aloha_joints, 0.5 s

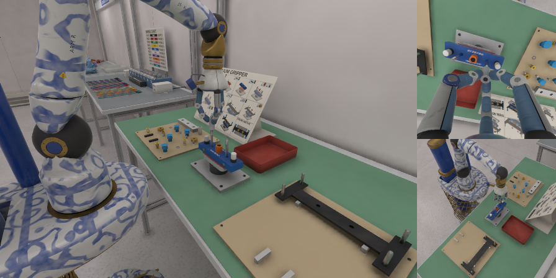R joints 22 11 22 105 -7 68 -72, 451 -24 1032, -5 -4 -100, 26 97 -5, 11, tips 0 -16 146, 11 7 146, -10 6 146. Torso joints 505. Base. Camera 92 -544 1269, 49 75 -44, 83 -56 -1
[0.382, 0.193, 0.392, 1.838, -0.119, 1.180, -1.255, 0.08, 0.000, -0.016, 0.146, 0.011, 0.007, 0.146, -0.010, 0.006, 0.146, 0.505, 0.000, 0.000, 0.000]

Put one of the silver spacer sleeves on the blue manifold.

[0.378, 0.206, 0.390, 1.861, -0.126, 1.143, -1.248, 0.00, 0.000, -0.006, 0.141, 0.002, -0.001, 0.140, -0.003, -0.001, 0.141, 0.505, 0.000, 0.000, 0.000]
